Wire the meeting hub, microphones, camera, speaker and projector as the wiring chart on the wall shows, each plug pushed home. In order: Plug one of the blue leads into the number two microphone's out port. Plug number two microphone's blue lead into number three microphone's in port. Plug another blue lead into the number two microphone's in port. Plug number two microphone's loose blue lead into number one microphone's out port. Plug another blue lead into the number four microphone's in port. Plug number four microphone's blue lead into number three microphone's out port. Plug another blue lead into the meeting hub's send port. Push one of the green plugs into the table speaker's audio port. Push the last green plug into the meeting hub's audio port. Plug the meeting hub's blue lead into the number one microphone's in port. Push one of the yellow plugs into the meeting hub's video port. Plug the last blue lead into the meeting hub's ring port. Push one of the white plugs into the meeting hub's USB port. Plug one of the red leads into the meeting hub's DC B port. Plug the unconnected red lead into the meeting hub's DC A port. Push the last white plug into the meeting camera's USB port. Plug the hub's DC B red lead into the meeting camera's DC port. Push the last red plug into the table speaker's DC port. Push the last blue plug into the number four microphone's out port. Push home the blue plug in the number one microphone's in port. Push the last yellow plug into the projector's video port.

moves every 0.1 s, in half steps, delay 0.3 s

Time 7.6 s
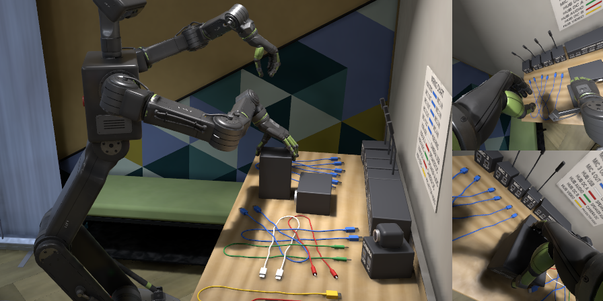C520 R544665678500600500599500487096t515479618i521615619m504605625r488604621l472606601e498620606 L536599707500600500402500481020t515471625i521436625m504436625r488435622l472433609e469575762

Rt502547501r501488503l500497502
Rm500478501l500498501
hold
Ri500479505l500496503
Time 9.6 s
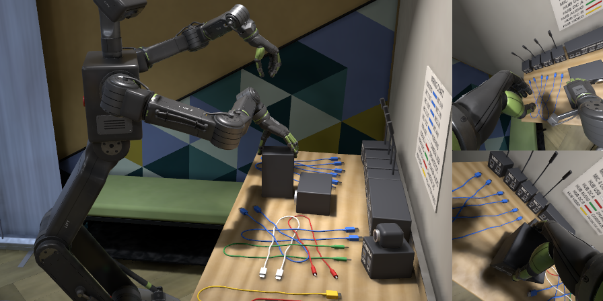C520 R544663682499600499600501499096t516488623i520611620m502609625r486609621l471607601e499619607 L536599707500600500402500481020t515471625i521436625m504436625r488435622l472433609e469575762

R494506510501496498500
R491510508
hold
R488510508t497540500i501473506m503474501l500493504
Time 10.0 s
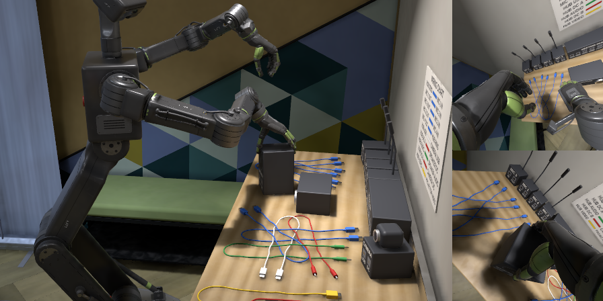C520 R542663688499600499599501513096t515489623i520611620m503610625r487610621l471608600e499618609 L536599707500600500402500481020t515471625i521436625m504436625r488435622l472433609e469575762

hold
hold
hold
R490504505t498530502i500480506m502480502r502488503l500494503
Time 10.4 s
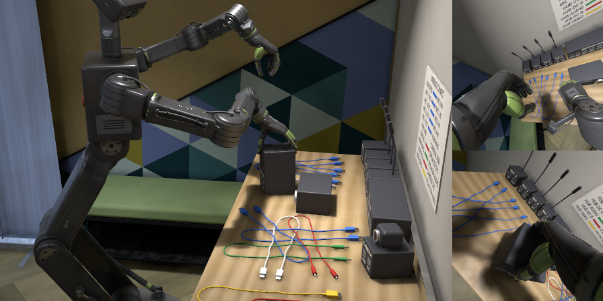C520 R543663687500600500599500514096t513490623i520612620m503610625r486610620l471608600e499618609 L536599707500600500402500481020t515471625i521436625m504436625r488435622l472433609e469575762

R496498499t499510502i500493503m501493501r501496501l500498501
R496498499500500500500t500499500i500501500m500501500r500501500l500501499
Rt500498500i500502498m500503498r500503498l500503498
R492496506t500497500i500503497m500505497r500505497l500504497
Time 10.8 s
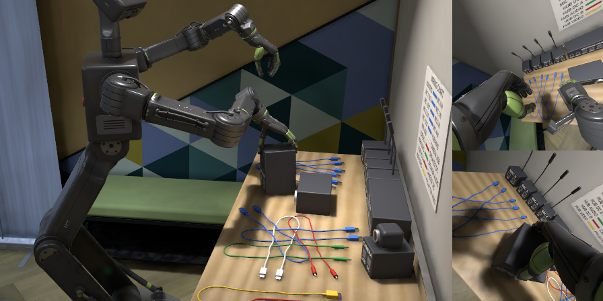C520 R543663687501600499599499514096t513490623i521612620m503610625r487611620l471608600e499618609 L536599707500600500402500481020t515471625i521436625m504436625r488435622l472433609e469575762

Rt502487493i501512490m501509492r501505495l500509492
Rt502489494i501514489m501507493r501507494l500504496
R494494500t502494496m502504494r501504495l500501500
R496478499i500500501m501500498r501502497
